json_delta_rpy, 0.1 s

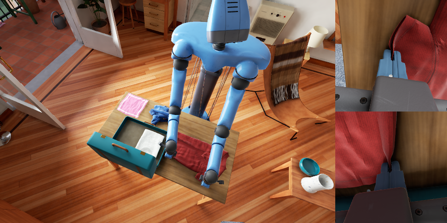R 606 -58 14, -5 0 -100, 100 0 -5, 4. L 686 235 14, -5 0 -100, -100 0 5, 3. Base. Camera 1011 34 1310, -50 -17 -85, -39 92 4

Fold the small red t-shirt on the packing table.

{"right": {"position": {"x": -0.5, "y": 0.1, "z": 1.5}, "rotation": {"roll": 0.0, "pitch": -1.2, "yaw": 0.0}, "grip": 0.00}, "left": {"position": {"x": -0.8, "y": 0.2, "z": 4.0}, "rotation": {"roll": 0.0, "pitch": -1.2, "yaw": 0.0}, "grip": 0.06}}
